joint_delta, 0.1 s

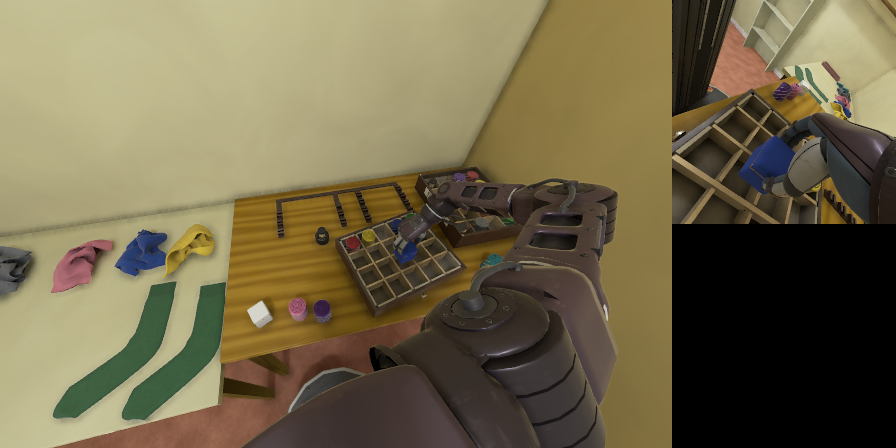R joints 38 81 -74 74 136 -62 -115, 327 -430 957, 0 1 -100, 15 99 1, 44, tips 13 10 105, 20 68 105, 6 67 106, -9 36 47, -18 35 43. Torso joints 827. Base. Camera 115 -44 1547, 54 -32 -78, -52 -85 0

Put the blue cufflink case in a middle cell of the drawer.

R496504499497498492488485t500510499i500496500m500493499r500500500l501499501
